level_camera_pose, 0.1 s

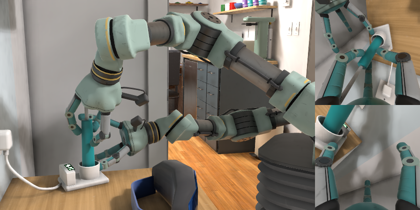R -172 285 866, -93 15 -34, -37 -30 88, 142, tips 0 -82 146, 71 41 147, -71 41 147. L -154 207 755, -34 85 41, 53 53 -66, 32, tips 0 33 147, 18 -7 147, -19 -7 147. Camera 330, 0 20 98, 100 0 0
R457571466407515466463470588142t500500500i500500500m500500500 L461552439466585541553553434032t500500500i500500500m500500500

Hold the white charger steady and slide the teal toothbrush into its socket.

R457572467407515466463469588142 L462552438467585541553553434041t500507500i507496499m494496499
